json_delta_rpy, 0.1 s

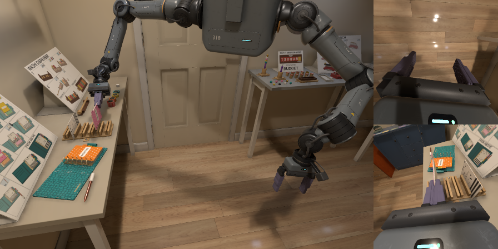R 428 -528 897, 76 51 -41, 55 -84 -2, 2. L 413 355 746, 15 -5 -99, 42 -90 11, 94. Base. Camera 1033 215 1361, -76 -35 -55, -42 91 1

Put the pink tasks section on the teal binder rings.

{"right": {"position": {"x": 4.0, "y": 3.0, "z": 6.3}, "rotation": {"roll": 2.5, "pitch": -0.6, "yaw": -2.9}, "grip": 0.00}}
